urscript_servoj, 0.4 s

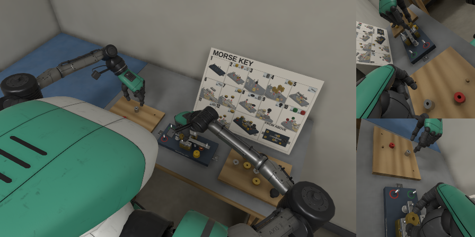R joints 80 39 -83 110 66 -57 20, 463 8 90, 0 0 -100, 60 80 0, 10, tips 15 30 124, 15 65 126, 6 45 62, -11 43 56, -22 41 51. L joints 88 51 -90 67 125 -76 -83, 541 268 78, 0 0 -100, 3 100 0, 32, tips 15 -15 124, 15 -79 126, 6 -44 74, -10 -40 66, -21 -39 59. Torso joints 281. Base. Camera -45 -220 849, 58 28 -77, 44 -90 1
servoj([1.3975, 0.6802, -1.4473, 1.9182, 1.1578, -0.9889, 0.3493]) # right
rq_move(229) # right
set_thumb([0.015, 0.030, 0.124]) # right
set_index([0.015, 0.065, 0.126]) # right
set_middle([0.006, 0.045, 0.062]) # right
set_ring([-0.011, 0.043, 0.056]) # right
set_little([-0.022, 0.041, 0.051]) # right
servoj([1.5273, 0.8962, -1.5702, 1.1657, 2.1822, -1.3290, -1.4512]) # left
rq_move(170) # left
set_thumb([0.015, -0.015, 0.124]) # left
set_index([0.015, -0.079, 0.126]) # left
set_middle([0.006, -0.044, 0.074]) # left
set_ring([-0.010, -0.040, 0.066]) # left
set_little([-0.021, -0.039, 0.059]) # left
set_torso([0.281])
set_base([0.000, 0.000, 0.0000])

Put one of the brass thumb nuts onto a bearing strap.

servoj([1.3930, 0.6841, -1.4491, 1.9254, 1.1509, -0.9866, 0.3536]) # right
rq_move(255) # right
set_thumb([0.016, 0.044, 0.120]) # right
set_index([0.017, 0.050, 0.121]) # right
set_little([-0.021, 0.041, 0.051]) # right
rq_move(169) # left
set_thumb([0.015, -0.014, 0.124]) # left
set_base([0.000, 0.000, 0.0002])
